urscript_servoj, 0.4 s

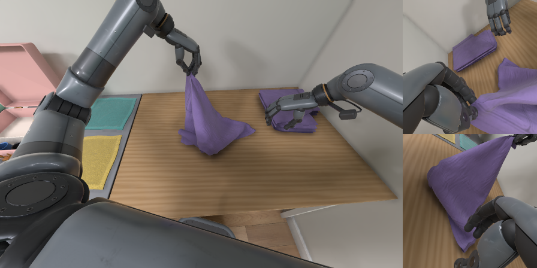R joints 53 80 -43 117 111 -63 -33, 522 -179 147, 1 0 -100, 22 97 0, 44, tips 17 17 123, 26 77 125, 6 77 124, -15 77 121. L joints 55 58 -19 104 93 -89 -13, 582 178 268, 1 0 -100, -46 89 0, 0, tips 18 -44 120, 25 -60 125, 6 -59 125, -13 -52 121. Torso joints 551. Base. Head 14 52. Camera 123 18 518, 60 15 -79, 24 -97 0
servoj([0.9165, 1.3959, -0.7462, 2.0376, 1.9396, -1.1073, -0.5680]) # right
rq_move(139) # right
set_thumb([0.017, 0.017, 0.123]) # right
set_index([0.026, 0.077, 0.125]) # right
set_middle([0.006, 0.077, 0.124]) # right
set_ring([-0.015, 0.077, 0.121]) # right
servoj([0.9575, 1.0160, -0.3378, 1.8113, 1.6221, -1.5580, -0.2263]) # left
rq_move(255) # left
set_thumb([0.018, -0.044, 0.120]) # left
set_index([0.025, -0.060, 0.125]) # left
set_middle([0.006, -0.059, 0.125]) # left
set_ring([-0.013, -0.052, 0.121]) # left
set_torso([0.551])
set_base([0.000, 0.000, 0.0000])
set_head([0.2437, 0.9086])

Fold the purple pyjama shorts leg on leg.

set_index([0.026, 0.076, 0.125]) # right
servoj([1.0056, 1.0654, -0.2728, 1.7572, 1.6990, -1.6467, -0.2522]) # left
set_thumb([0.022, -0.072, 0.104]) # left
set_index([0.023, -0.036, 0.114]) # left
set_middle([0.006, -0.047, 0.119]) # left
set_ring([-0.013, -0.053, 0.121]) # left
set_base([0.000, 0.000, -0.0001])
set_head([0.2453, 0.9086])
